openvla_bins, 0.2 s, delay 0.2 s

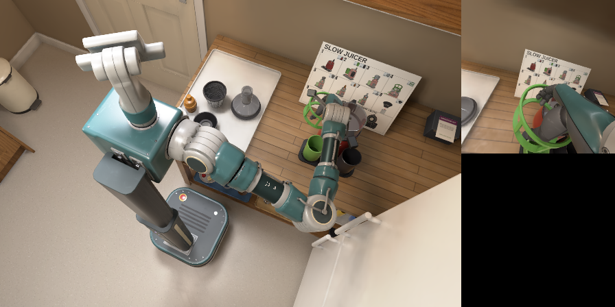R 330 -164 1220, -26 19 95, 63 -71 31, 64, tips 14 10 126, 24 94 125, 7 84 126, -10 41 64, -21 40 58. Base. Camera 2151, 0 -39 -92

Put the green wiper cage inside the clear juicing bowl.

165 126 131 128 127 127 216 128 128 128 128 128 128 128 128 128 128 128 128 128 128 128 128 128 128
